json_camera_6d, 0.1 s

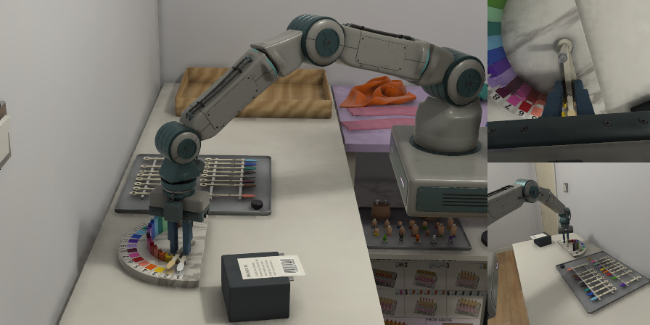R -127 170 1630, -1 93 38, 96 11 -26, 16. Base. Camera 806, 0 -93 -37
{"arm": {"position": [-0.127, 0.170, 1.630], "rotation": [0.283, -0.359, 0.889, 0.959, 0.112, -0.260], "gripper": 0.016}, "base": [0.000, 0.000, 0.000]}

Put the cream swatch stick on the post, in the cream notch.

{"arm": {"position": [-0.127, 0.168, 1.629], "rotation": [0.283, -0.359, 0.889, 0.959, 0.113, -0.259], "gripper": 0.022}, "base": [0.000, 0.000, 0.000]}
